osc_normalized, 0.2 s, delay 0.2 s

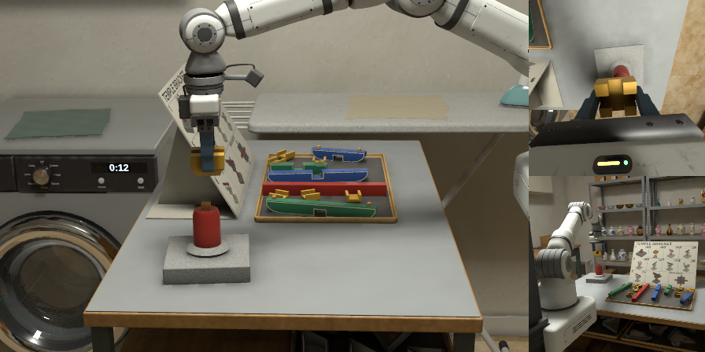R 752 189 199, -1 0 -100, -10 99 0, 58. Base. Camera 534 1645 648, 8 -95 -31, -100 -8 -2

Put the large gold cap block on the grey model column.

[0.005, 0.008, -0.023, 0.000, 0.000, 0.000, 0.05, 0.000, 0.000, 0.000]
